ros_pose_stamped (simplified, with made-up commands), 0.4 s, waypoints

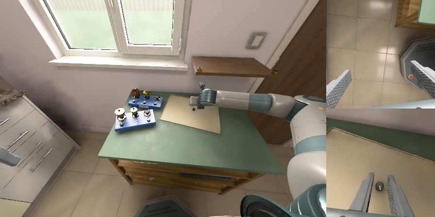R 673 -336 838, 64 -15 -76, -23 -97 0, 29. L 331 466 1025, 0 0 -100, 0 -100 0, 128. Base. Head -10 43. Camera 135 -13 1354, 72 -12 -69, -17 -99 0
right_pose: {position: {x: 0.6731, y: -0.3360, z: 0.8378}, orientation: {x: 0.930, y: -0.110, z: 0.347, w: 0.040}}
right_gripper: {position: 0.0290}
left_pose: {position: {x: 0.3311, y: 0.4659, z: 1.0253}, orientation: {x: 1.000, y: 0.000, z: -0.001, w: 0.001}}
left_gripper: {position: 0.1280}
base: {forward: 0.0000, left: 0.0000, turn_left: 0.000}
head: {pan: -0.167, tilt: 0.756}

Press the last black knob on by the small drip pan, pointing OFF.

right_pose: {position: {x: 0.6727, y: -0.3374, z: 0.8121}, orientation: {x: 0.930, y: -0.110, z: 0.348, w: 0.040}}
left_pose: {position: {x: 0.3310, y: 0.4659, z: 1.0254}, orientation: {x: 1.000, y: 0.000, z: -0.001, w: 0.000}}
base: {forward: 0.0000, left: -0.0001, turn_left: 0.000}
